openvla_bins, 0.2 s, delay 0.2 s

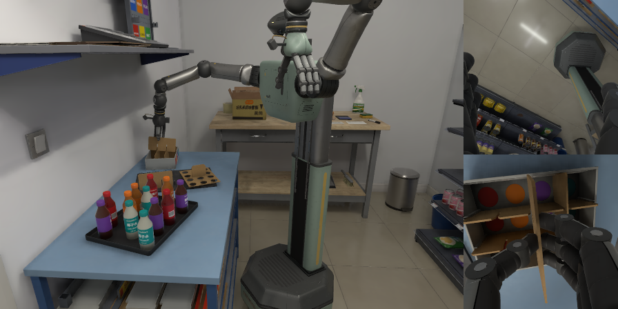R -438 -103 1784, -13 89 44, -6 -45 89, 0, tips 0 -9 143, 23 5 146, 0 5 146, -23 5 146. L 183 -203 881, 1 95 32, -45 -28 85, 126, tips 0 76 145, 23 -74 147, 0 -74 147, -23 -74 147. Base. Camera 636, -1 -95 -32

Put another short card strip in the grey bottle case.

129 133 129 128 128 128 0 128 128 128 128 128 128 128 128 128 128 128 128 128 128 128 128 128 128 255 128 128 128 128 128 128 128 128 128 128 128 128 128 128 128
